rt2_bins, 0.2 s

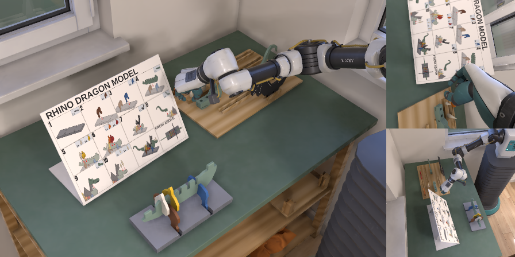R 403 -589 162, -25 -30 -92, 86 -51 -6, 7, tips 15 31 124, 15 63 126, 7 44 74, -9 40 66, -21 39 59. Base. Camera 936 437 1152, -34 -63 -70, -89 45 3

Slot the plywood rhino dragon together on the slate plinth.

0 107 100 138 103 135 118 235 128 128 128 128 128 128 128 128 128 128 128 128 128 128 128 128 128 128
